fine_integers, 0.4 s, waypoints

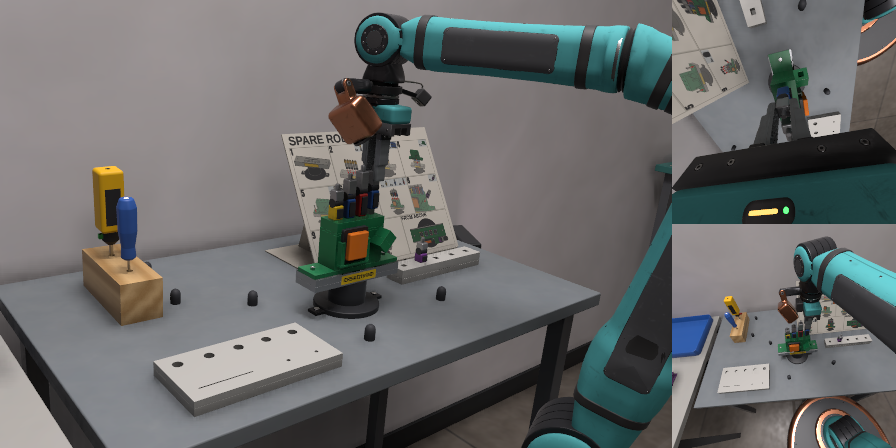R 415 186 241, 0 1 -100, -99 -11 0, 17. Camera -465 864 474, 79 -54 -29, -55 -83 7
41526,18630,24115,-23410,20891,90,1675

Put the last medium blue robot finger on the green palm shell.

41450,18646,22843,-23282,20958,126,0
